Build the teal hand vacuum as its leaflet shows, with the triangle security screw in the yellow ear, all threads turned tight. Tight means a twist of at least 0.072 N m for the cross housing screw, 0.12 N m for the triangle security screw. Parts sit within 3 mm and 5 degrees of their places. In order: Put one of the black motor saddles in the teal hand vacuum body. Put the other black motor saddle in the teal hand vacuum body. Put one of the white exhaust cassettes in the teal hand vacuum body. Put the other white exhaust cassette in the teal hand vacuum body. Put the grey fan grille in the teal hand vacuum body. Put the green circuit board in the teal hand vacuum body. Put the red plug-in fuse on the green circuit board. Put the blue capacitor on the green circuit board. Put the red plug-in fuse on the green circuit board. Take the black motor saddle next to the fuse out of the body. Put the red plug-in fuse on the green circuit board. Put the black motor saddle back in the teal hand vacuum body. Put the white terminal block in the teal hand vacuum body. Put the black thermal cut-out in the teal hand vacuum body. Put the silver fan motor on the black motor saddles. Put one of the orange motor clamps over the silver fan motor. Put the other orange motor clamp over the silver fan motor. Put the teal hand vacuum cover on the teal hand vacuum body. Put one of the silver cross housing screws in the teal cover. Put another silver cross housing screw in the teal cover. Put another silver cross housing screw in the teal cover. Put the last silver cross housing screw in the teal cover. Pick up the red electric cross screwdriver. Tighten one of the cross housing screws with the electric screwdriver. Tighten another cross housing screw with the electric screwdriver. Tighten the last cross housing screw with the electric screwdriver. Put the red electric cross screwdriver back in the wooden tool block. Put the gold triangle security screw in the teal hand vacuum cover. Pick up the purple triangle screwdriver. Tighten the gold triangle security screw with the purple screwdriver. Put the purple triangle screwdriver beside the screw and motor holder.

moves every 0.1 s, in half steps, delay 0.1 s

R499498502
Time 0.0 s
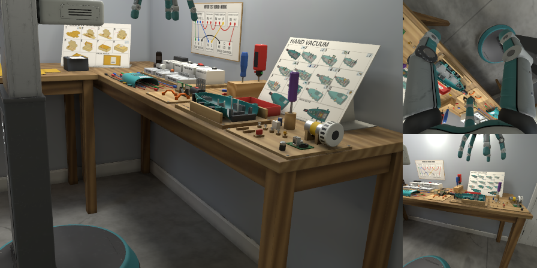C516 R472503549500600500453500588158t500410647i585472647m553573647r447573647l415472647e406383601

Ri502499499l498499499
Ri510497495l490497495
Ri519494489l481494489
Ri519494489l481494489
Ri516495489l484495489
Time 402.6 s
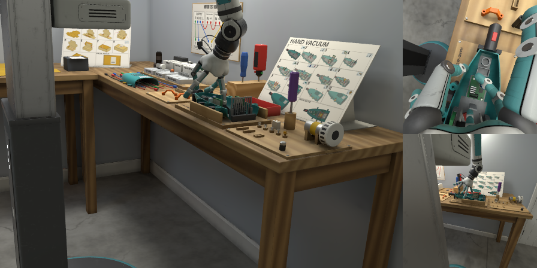C516 R502565619463585538590543491087t500482647i612463629m511515646r431595629l390464630e486418581

R494498494
R494498494
R494498494
R494498494
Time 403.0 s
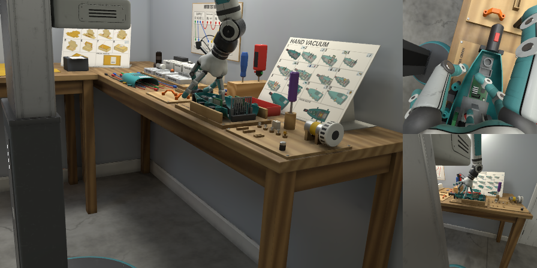C516 R501565618463585538590543491087t500482647i612463629m511515646r431595629l390464630e486418580

R497498498
R499496502
R502492504
R504488500
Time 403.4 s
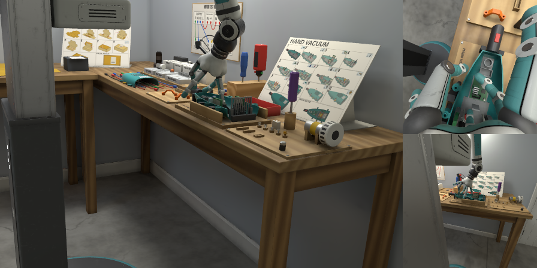C516 R501564619463585538590543491087t500482647i612463629m511515646r431595629l390464630e485417580

R506488501
R506488501
R506488501
R506490501
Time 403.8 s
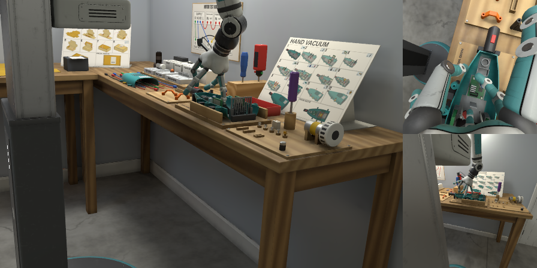C516 R503562619463585538590543491087t500482647i612463629m511515646r431595629l390464630e485416580

R507492500
R509492501
R510492499
R507494500
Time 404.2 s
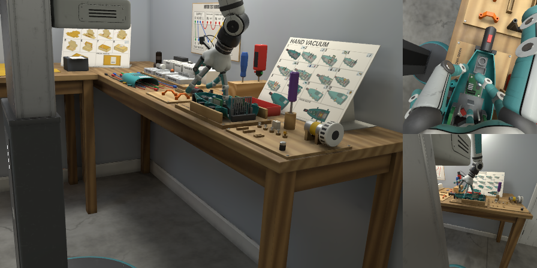C516 R505560620463585537590543492087t500482647i612463629m511515646r431595629l390464630e485416580

R504496498
R501498498
hold
hold
R494500491
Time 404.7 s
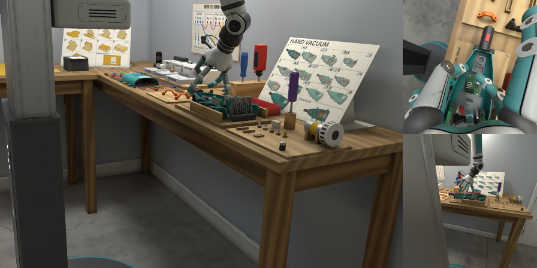C516 R505560620463585538590543491087t500482647i612463629m511515646r431595629l390464630e485416580

R489502484
R487502480501500498500
R487500480
R488500481
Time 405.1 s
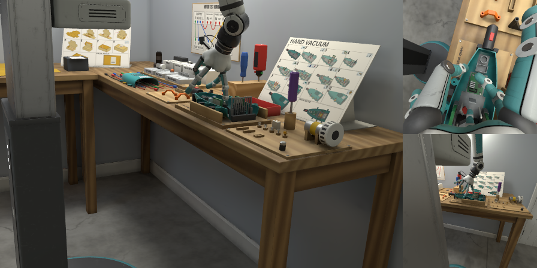C516 R503560617463585538590543492087t500482647i612463629m511515646r431595629l390464630e484415578

R489504484
R493508489
R497512493
R498510496
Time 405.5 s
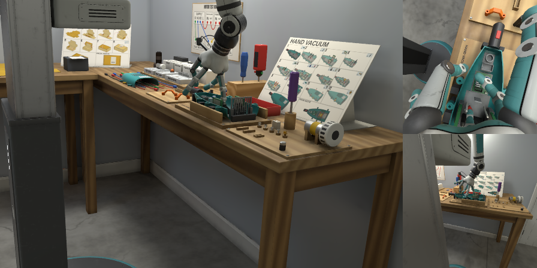C516 R502562614463585538590543492087t500482647i612463629m511515646r431595629l390464630e485416577

hold
R498498499
hold
hold
hold
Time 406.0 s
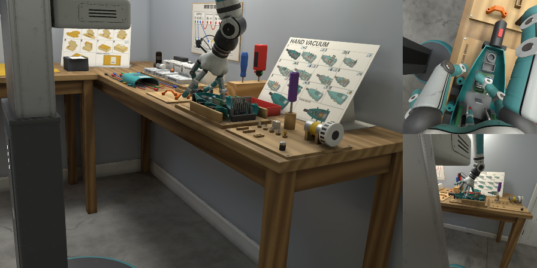C516 R502563614463585538590543492087t500482647i612463629m511515646r431595629l390464630e486416578

R499502497
R500504500
R501502503
R501500506
R503500507
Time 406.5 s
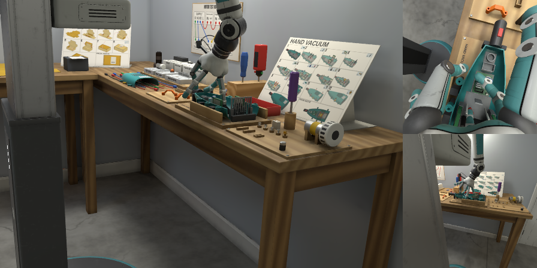C516 R502564615463585538590543492087t500482647i612463629m511515646r431595629l390464630e486417578

R503500507502500501500
R504500505
R506500506
R506500506
